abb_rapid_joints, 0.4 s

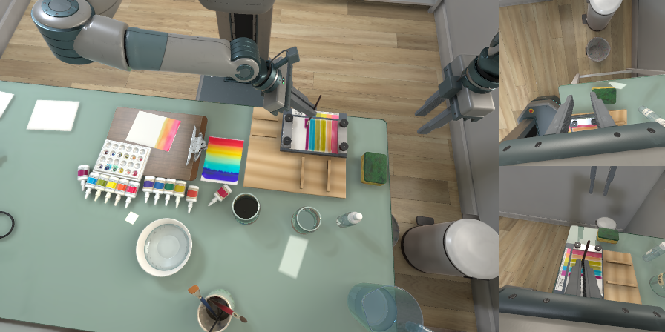R joints 99 6 -100 107 -94 34 15, 471 265 135, -2 71 -70, 100 1 -2, 5. L joints 132 77 -122 103 -79 97 -64, 496 544 178, 0 0 -100, 100 4 0, 40. Torso joints 555. Base. Camera 863 145 770, -31 -5 -95, -12 99 -1
T_ROB_R: MoveAbsJ [99.2,6.0,-100.4,106.8,-93.8,33.5,15.2], vmax, fine, tool0;
T_ROB_R: g_MoveTo 4.7;
T_ROB_L: MoveAbsJ [132.1,76.5,-122.1,102.8,-79.1,96.8,-63.7], vmax, fine, tool0;
T_ROB_L: g_MoveTo 40.0;
Set_torso [554.9];
Set_base [0.0,0.0,0.0];

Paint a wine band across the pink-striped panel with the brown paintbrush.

T_ROB_R: MoveAbsJ [97.3,6.2,-99.4,99.4,-86.8,35.5,3.4], vmax, fine, tool0;
T_ROB_R: g_MoveTo 0.0;
T_ROB_L: MoveAbsJ [132.1,76.5,-122.1,102.7,-79.1,96.8,-63.8], vmax, fine, tool0;
